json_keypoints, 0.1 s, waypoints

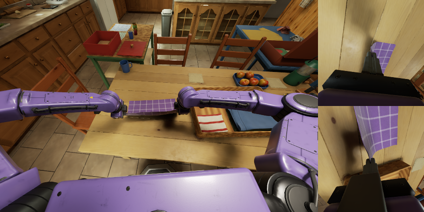R 465 -152 129, 29 0 -96, 96 0 29, 2. L 464 192 129, 29 0 -96, 96 0 29, 2. Base. Camera 122 -5 685, 57 -4 -82, -6 -100 0
{"right": {"points": [429.8, -151.4, 243.7, 454.2, -151.9, 125.7, 475.2, -151.9, 132.1]}, "left": {"points": [428.9, 191.9, 243.3, 474.6, 191.9, 131.8, 453.7, 191.9, 125.4]}, "base": [0.0, 0.0, 0.000]}

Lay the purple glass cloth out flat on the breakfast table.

{"right": {"points": [373.9, -150.6, 188.6, 394.3, -151.0, 69.9, 413.7, -151.0, 74.9]}, "left": {"points": [373.3, 191.1, 187.8, 413.0, 191.6, 74.1, 393.6, 191.7, 69.1]}}
